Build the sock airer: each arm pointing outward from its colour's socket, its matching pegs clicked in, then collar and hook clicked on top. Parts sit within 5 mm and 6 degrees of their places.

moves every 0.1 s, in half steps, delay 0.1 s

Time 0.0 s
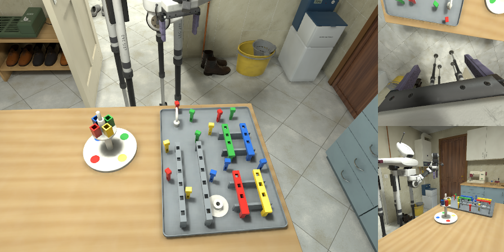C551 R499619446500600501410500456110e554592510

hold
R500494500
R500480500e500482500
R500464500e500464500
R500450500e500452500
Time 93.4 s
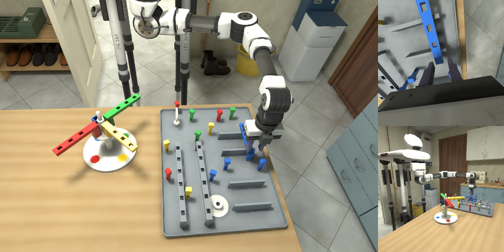C551 R566673365500600500600500508033e557612455

hold
hold
R499506502
R495512503
R493522505502498501500
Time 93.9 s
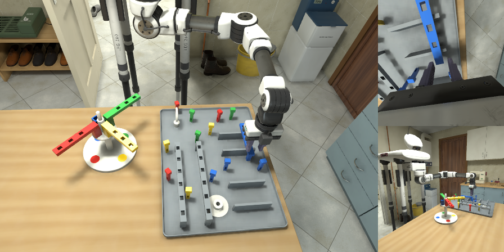C551 R566674365500600500600500508033e557612455

R493528502
R496526502
R497518500
R500510500
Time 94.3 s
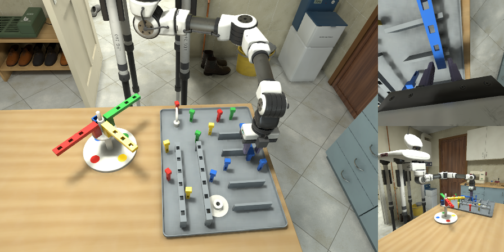C551 R565679366500600501600500509033e557615455

R500504500
hold
R500500500499500502467
hold
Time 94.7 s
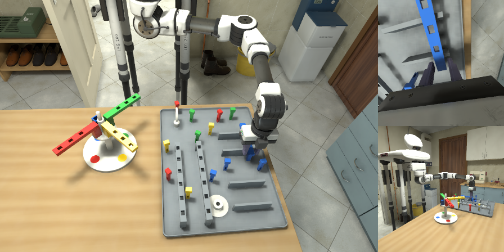C551 R565680366500600500600500509033e557615455

R500500500500500500500
hold
hold
hold
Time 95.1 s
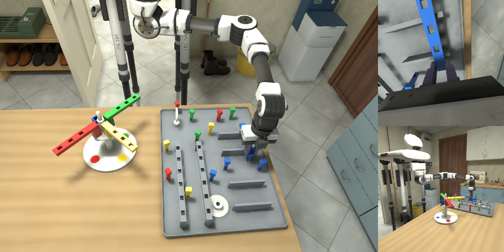C551 R565680366499600500600501509021e557615456

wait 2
R500488500
R499474502
R492448501
R480428502500498500500
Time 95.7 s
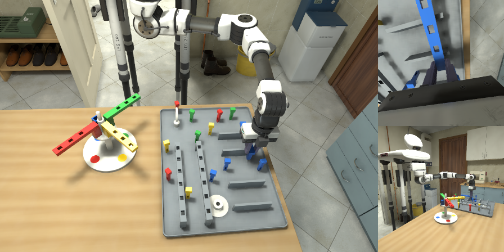C551 R565677366499600500600501509021e557614456

R459416503500494500500
R437418506500488500500
R417426508500484500500
R406438509502482501500
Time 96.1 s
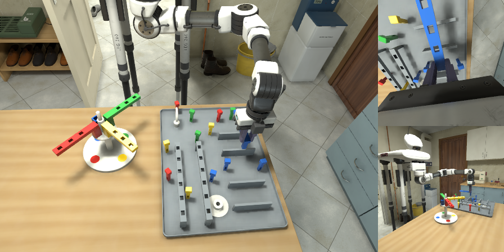C551 R555660367500600500599500515021e556605457

R398450508502482501500
R394458508502482501500
R393464506500480500500e490474487
R393466509500480500500
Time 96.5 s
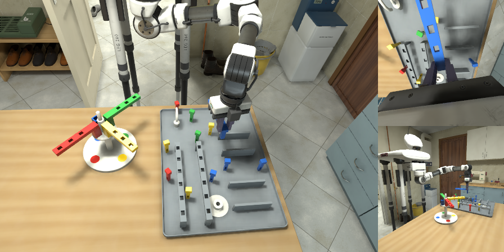C551 R534650368500600500596500528021e554597457

R393466509500480500500
R391466508502480501500
R391466508502480501500
R391468508502482501500e481486459
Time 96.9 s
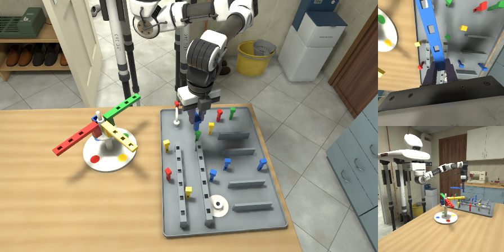C551 R512643370500600500591499541021e551591452

R393468509499482502500e484498456
R393468509499480502500e476488453
R393466509502480501500e466474450
R390466509502480501500e465488438
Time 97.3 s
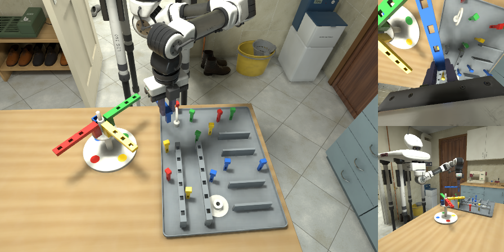C551 R489636372500600500584500554021e547587443

R393466509500480500500e462490436
R393468509500480500500e453480440
R393468509502480501500e450488434
R391468508502480501500e444488435
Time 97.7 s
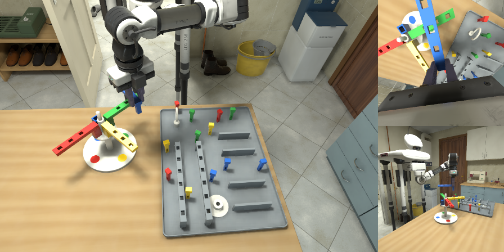C551 R467629374501600500576499565021e538583431

R391474508502482501500e440494431
R392484511500484500500e434500432
R398504508499486502500e438502440
R413528507499490502500
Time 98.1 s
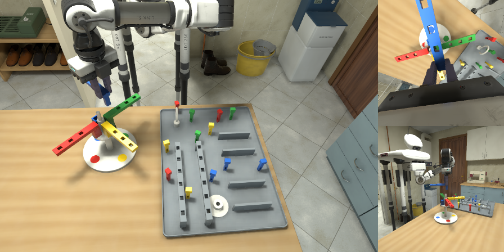C551 R444625376501600501567499574021e525582417

R442552505
R472568503500498500500
R493558499
R500540500
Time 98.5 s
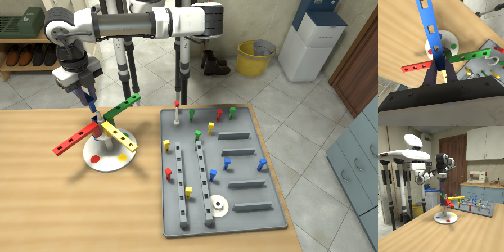C551 R434636377501600501564499576021e518583410

R500520500
R500510500
hold
hold
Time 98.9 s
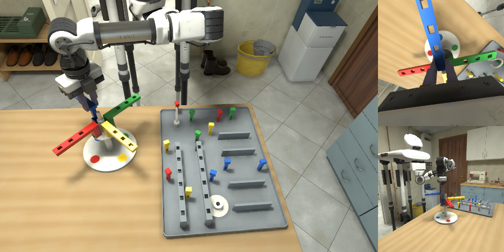C551 R434640377501600501564499577021e518586409

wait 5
R502506501
R502514501
R500524500
R500526500
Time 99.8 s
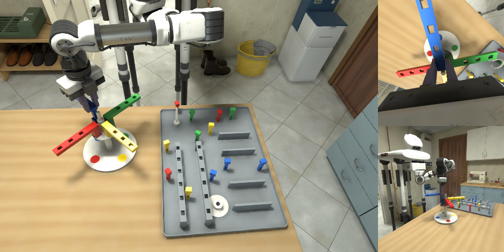C551 R434642377501600501564499576021e518586409

R500518500
hold
R500502500
R500500500
